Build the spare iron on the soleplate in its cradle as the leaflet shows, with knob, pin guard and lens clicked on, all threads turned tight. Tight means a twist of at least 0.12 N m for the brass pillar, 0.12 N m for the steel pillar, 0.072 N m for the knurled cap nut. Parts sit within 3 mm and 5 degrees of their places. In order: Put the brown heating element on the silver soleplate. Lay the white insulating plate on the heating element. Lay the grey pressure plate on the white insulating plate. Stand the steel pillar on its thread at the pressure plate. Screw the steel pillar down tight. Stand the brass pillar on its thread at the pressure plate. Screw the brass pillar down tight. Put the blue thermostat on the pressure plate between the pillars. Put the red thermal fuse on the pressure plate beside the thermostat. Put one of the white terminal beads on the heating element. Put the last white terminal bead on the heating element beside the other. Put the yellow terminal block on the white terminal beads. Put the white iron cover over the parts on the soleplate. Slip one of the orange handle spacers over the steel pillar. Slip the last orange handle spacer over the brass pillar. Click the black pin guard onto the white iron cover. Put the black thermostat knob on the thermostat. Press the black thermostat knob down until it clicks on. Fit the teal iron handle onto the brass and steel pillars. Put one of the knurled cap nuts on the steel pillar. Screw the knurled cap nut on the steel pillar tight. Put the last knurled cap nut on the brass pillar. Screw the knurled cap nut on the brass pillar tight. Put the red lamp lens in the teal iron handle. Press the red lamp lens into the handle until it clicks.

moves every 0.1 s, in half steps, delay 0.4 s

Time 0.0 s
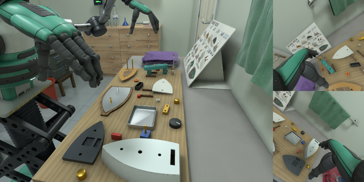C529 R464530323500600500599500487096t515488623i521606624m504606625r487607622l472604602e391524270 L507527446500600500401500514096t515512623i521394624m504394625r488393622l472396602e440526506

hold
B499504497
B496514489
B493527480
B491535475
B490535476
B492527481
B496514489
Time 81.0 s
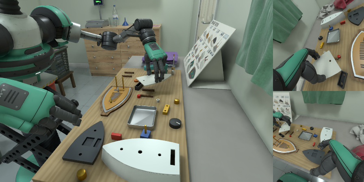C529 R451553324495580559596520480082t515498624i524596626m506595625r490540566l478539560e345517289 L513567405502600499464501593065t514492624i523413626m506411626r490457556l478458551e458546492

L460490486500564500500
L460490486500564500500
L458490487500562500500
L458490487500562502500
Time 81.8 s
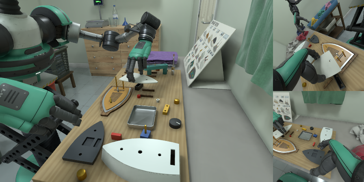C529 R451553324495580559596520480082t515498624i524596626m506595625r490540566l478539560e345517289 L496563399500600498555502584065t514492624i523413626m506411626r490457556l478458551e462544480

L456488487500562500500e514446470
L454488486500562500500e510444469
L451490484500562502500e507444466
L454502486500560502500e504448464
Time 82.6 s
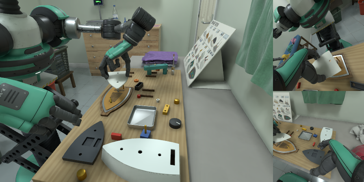C529 R451553324495580559596520480082t515498624i524596626m506595625r490540566l478539560e345518289 L477559393499600500600501504065t514492624i523413626m506411626r490457556l478459551e467527464

L500540500e500516498
L498520500
L498506500
hold
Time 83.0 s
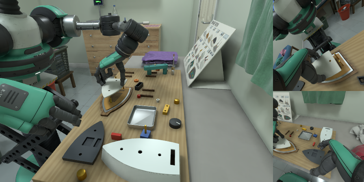C529 R451553324495580559596520480082t515498624i524596626m506595625r490540566l478539560e345518289 L473568392499600501598501480065t514492624i523413626m506411626r490457556l478458551e467521460

hold
L502504500498502500500
L502506500496502501500
L500506500
hold
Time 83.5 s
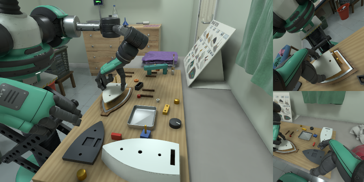C529 R451553324495580559596520480082t515498624i524596626m506595625r490540566l478539560e345518289 L472572392499600501598501480065t514492624i523413626m506411626r490457556l478458551e467523460

L498504502
L500506502
L500506500
L500504500
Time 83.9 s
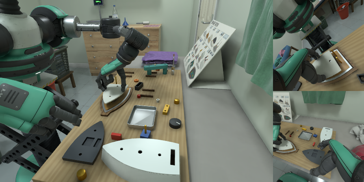C529 R451553324495580559596520480082t515498624i524596626m506595625r490540566l478539560e345518289 L473573392498600499598501479065t514492624i523413626m506411626r490457556l478458551e467524460

L500504500
L500506500
hold
hold
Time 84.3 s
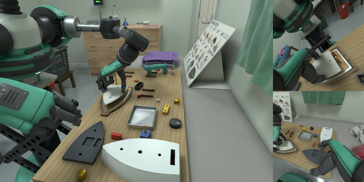C529 R451553324495580559596520480082t515498624i524596626m506595625r490540566l478539560e345518289 L473575392498600499598501479065t514492624i523413626m506411626r490457556l478458551e467524460

hold
L498508500
L498516500
L500520500
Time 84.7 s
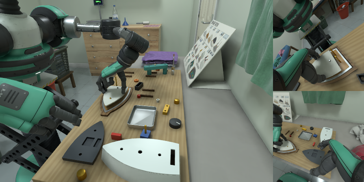C529 R451553324495580559596520480082t515498624i524596626m506595625r490540566l478539560e345518289 L473576392498600499598501479065t514492624i523413626m506411626r490457556l478458551e467525460

L500516500
L500508500
hold
hold
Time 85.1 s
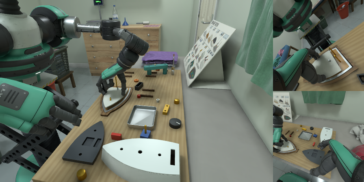C529 R451553324495580559596520480082t515498624i524596626m506595625r490540566l478539560e345518289 L473578392498600499598501479065t514492624i523413626m506411626r490457556l478458551e467526460

hold
R503508503494500499500t500495501i500505500m500506500 Lt503470495i499512499m500516497r500500501l500500501
R508518506487500499500t500492500i500507500m500509500 Lt502485500i500504500m500507499r500501502l501501503
R510526510481500498500t500493499i500507499 L500500500t501503501i500495500m500497500r500501505l501502507
R513530511477498499500 L500498500t501510500i500492500m500494500r500502505l501502504
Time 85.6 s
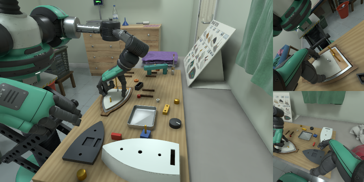C529 R451553324495580559596520480082t515498624i524596626m506595625r490540566l478539560e345518289 L473579392499600499598501479065t514492624i523413626m506411626r490457556l478458551e467527460

R513534513473498498500 L500496502t501512499i500492499m500493499
R516538515469498497500 L500492502t501512498r500500502l500500502
R516540515464498496500 L500480500500496500500t500507499i500499500m500498500r500500502
R514540515464498496500 L498466502502488500500t500501500r500500502e502480510
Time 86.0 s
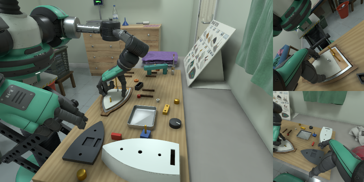C529 R452556325496585553596518479096t515492624i524602625m506603626r490540566l478539560e347518289 L473579392499600499598501479065t514492625i523412626m506411626r490458558l478460554e467527460

R514538515466498495500 L502456510502476500500t500498500r500500502l501500502
R514538515469498497500 L504452520504464499500t500497501m500501500r500500502
R513536513472498496500 L510456537506452501500
R513532511477498497500 L514466552507446503500r500501501
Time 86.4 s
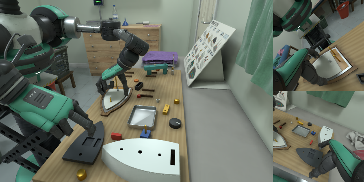C529 R456565327497595532597511478096t515490624i524602626m506604626r490540566l478539560e352518287 L473577392499600499598501480085t515504624i523404625m506404625r490459562l478461557e467526460

R508524510481500498500 L515476560507442503500r500501501e490488590
R506518507487500499500 L516482562506442501500e484488592
R503510503 L516486562505442503500e477492591
R500504500498500498500 L515488560505442505500e472496586
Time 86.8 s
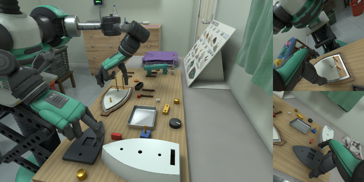C529 R459573329500600510597503478096t515490623i524602626m506604626r490540566l478539560e361520286 L474568396499600502600501506083t515502624i523405626m506404625r490459565l479461559e468522469

L515488558505442505500e467494583
R500498500 L515488558505442503500
L515488558505440505500
L517486556503440505500
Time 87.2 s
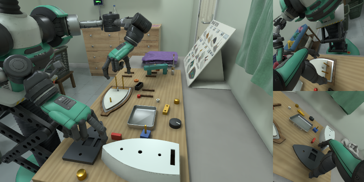C529 R460578331501600500598499478096t515490623i524602626m506604626r490540566l478539560e366522285 L477564409496600505588501548082t515502625i523405626m506405625r490460566l479461559e464520488

L517488556503442505500
L515488558503442505500
L515488558503442505500e445490557
L515488558501442506500
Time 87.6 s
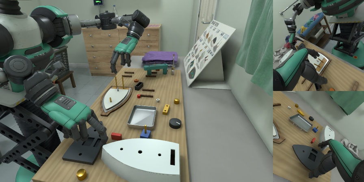C529 R460577330502600500598498478096t515490623i524602626m506604626r490540566l478539560e366522285 L481561422491599506559501581082t515502625i523405626m506405625r490460566l479461559e456519506

L515488560499442506500
L516488562499442506500
L516486562499442506500
L516486564499442506500
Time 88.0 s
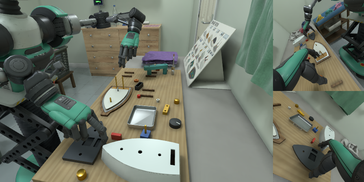C529 R460577330501600500598499478096t515490623i524602626m506604626r490540566l478539560e366522285 L484559434484599502518501598082t515502625i523405626m506405625r490460566l479461559e445518519

L514486564499444506500
L514486564499446504500
L513488559499452504500
L511490551498460502500
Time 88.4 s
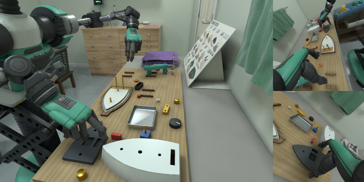C529 R460578330501600500598499478096t515490623i524602626m506604626r490540566l478539560e366522285 L487556447481598494475501597082t515502625i523405626m506405625r490460566l479461559e431518530

L509492539498470502500
L507494529498480502500
L503496516
L501498506500496500500
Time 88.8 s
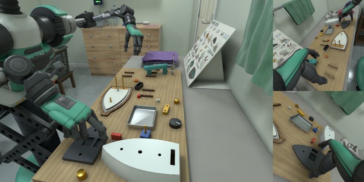C529 R460577330502600500598498478096t515490623i524602626m506604626r490540566l478539560e366522285 L490553460481597485439500579082t515502625i523405626m506405625r490460566l479461559e418519536

hold
L500500498
R500502500
R501514504
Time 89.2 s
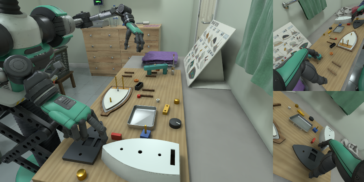C529 R460577330502600500598498478096t515490623i524602626m506604626r490540566l478539560e366522285 L492552467483597481427500568082t515502625i523405626m506405625r490460566l479461559e413519537

R501526506500498502500
R501528504
R500524502
R500514500
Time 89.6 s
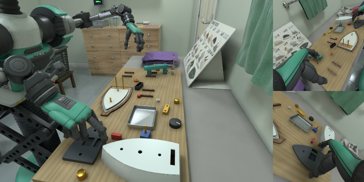C529 R460578330502600500598498478096t515490623i524602626m506604626r490540566l478539560e366522285 L492552467483597480426500567082t515502625i523405626m506405625r490460566l479461559e413519537

hold
hold
R500502500
Rt500506501i500499500m500497500
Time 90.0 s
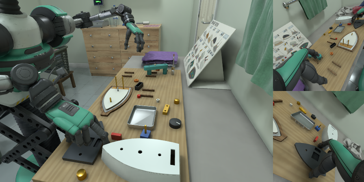C529 R461583331501600500598499479096t515490623i524602626m506604626r490540566l478539560e367523285 L492552467483597481426500567082t515502625i523405626m506405625r490460566l479461559e413519537

Rt500508501i500497500m500495500
R500504500t500508501i500498500
Rt500506500i500501499m500494500
Rt500506500m500494500
Rt500506500i500503498
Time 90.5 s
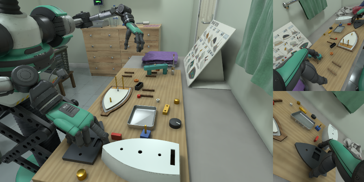C529 R461583331501600500598499479094t515493624i524600626m506603625r490540566l478539560e367523285 L492552467483597481426500568082t515502625i523405626m506405625r490460566l479461559e413519537

Rt500508501i500507498m500494501
Rt500503501m500494501
hold
hold
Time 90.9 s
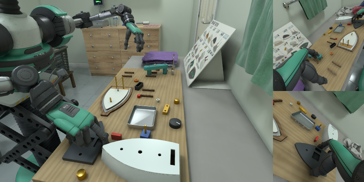C529 R461583331501600500598499479086t515497624i523597627m506598625r490540566l478539560e368523285 L492552467483597480426500568082t515502625i523405626m506405625r490460566l479461559e413519537

Rt500501500m500495500
Rt500506501i501500500m500498500
R498504500t501518501i500494501m500492500r500501498l501500498
R498500500t501529500i500489502m500487499r500500497
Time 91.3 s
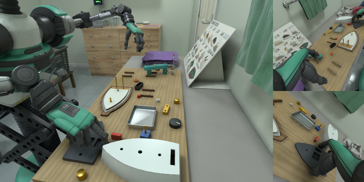C529 R461583331501600500598499479087t515497624i523602626m506596625r490540566l478539560e368523285 L492552467483597480426500567082t515502625i523405626m506405625r490460566l479461559e413519537

R498496500t501532499i499489502m500484499l501501497
R500490500t501531499m500483499r500500497
R500482500m500482499r500500497l501500497
R500468500500502500500t501530498l500500498
R500456502500508498500i500493501r500500497l500500498
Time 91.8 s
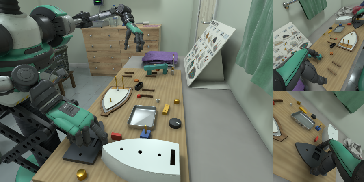C529 R461583331501600500598499479080t515501625i523596627m506596625r490540564l479539558e368523285 L492552467483597481426500568082t515502625i523405626m506405625r490460566l479461559e413519537

R502450508500522498500l500500498
R504454518500538500500
R505466534500550500500i500495501r500501497l500501498e583506506
R508488545500558502500t502525494i500490497m500485497l500501498e609508512
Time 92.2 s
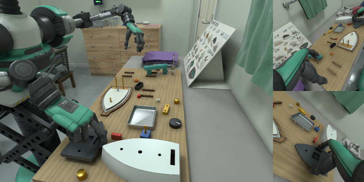C529 R461579331500600500597500478079t515501625i523594627m506595625r490540561l479540555e367523285 L492552466483597481426500568082t515502625i523405626m506405625r490460566l479461559e413519537

R511498551500562502500t501517495i500488496m500487498
R509498541500550502500t499494502i501517497m500500502r500499509l500498507
R503498522498526500500t498491504i501518498m500500503
Rt498491504i501511498m500499502
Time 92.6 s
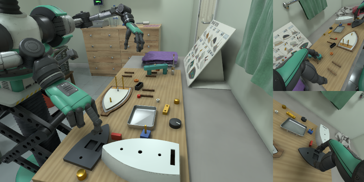C529 R461571336501600500587499450038t516529623i523585629m506579624r490541558l479540553e377523285 L492552467483597481426500567082t515502625i523405626m506405625r490460566l479461559e413519537

Ri500503498
Rt500503500i500499499m500495500
R500502500t500503500i500495500m500495500
R500500500i500495500m500495500
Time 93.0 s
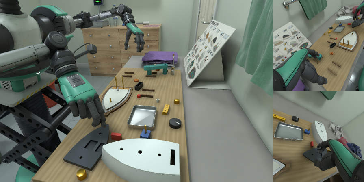C529 R463571343501600499569499427039t515530624i524594627m506573625r490540565l478539558e396525290 L492552467483597481426500568082t515502625i523405626m506405625r490460566l479461559e413519537

R500498500t500502500i500495500m500495500
Rt500502500i500495500m500495500
Rt500502500i500495500m500495500
Rt500502500i500495500m500495500
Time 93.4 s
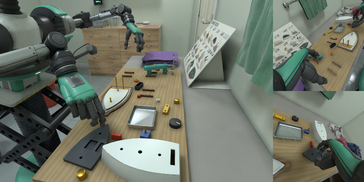C529 R463571343501600499569499428032t515532624i524590625m506567625r490540566l478539559e396525290 L492552467483597481426500567082t515502625i523405626m506405625r490460566l479461559e413519537

Rt500503500i500495500m500495500
Ri500495500m500495500
Rt500503500i500495500m500495500
Rt500503500i500495500m500495500
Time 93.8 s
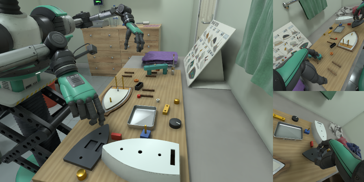C529 R463571343501600499569499428024t515534624i524584625m506560625r490540566l478539559e396525290 L492552467483597481426500567082t515502625i523405626m506405625r490460566l479461559e413519537

Rt500503500i500495500m500495500
Rt500503500i500495500
Rt500503500i500495500
Rt500504500i500495500
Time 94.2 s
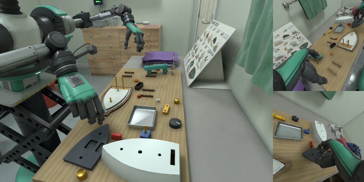C529 R463571343501600499569499428016t515537624i524579625m506555626r490540566l478539559e397525290 L492552467483597481426500567082t515502625i523405626m506405625r490460566l479461559e413519537

Ri500495500
Ri500495500
R500500498500504500500t499491500i500491500m500510500
R499498496500514500500t499485500i500498500m500516500
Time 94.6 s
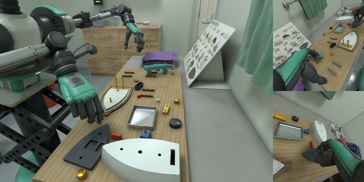C529 R463571343501600499569499428007t515540624i524572625m506551626r490540566l478539559e397525290 L492552467483597481426500567082t515502625i523405626m506405625r490460566l479461559e413519537

R499498496500526500500t500481500i500506500m500520500
R501498494500536500500t500481500i500514500m500519500e529496512
R500498492500544500500t500481500i500517500m500518500e534480513
R500496490500552500500t500481500i500518500m500518500e539466518
